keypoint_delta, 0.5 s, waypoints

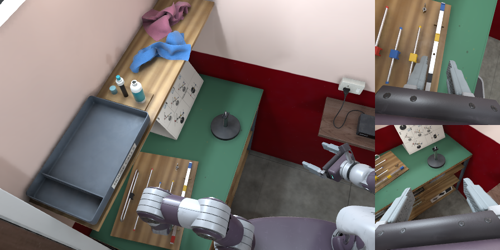R 369 1053 473, -48 57 66, 76 -10 64, 94. L -164 1314 391, 13 80 58, 98 -2 -20, 38. Base. Camera 1475, -8 86 51, 100 9 0

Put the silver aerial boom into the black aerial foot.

R500500500 L496564506497505494498502497 B500500500
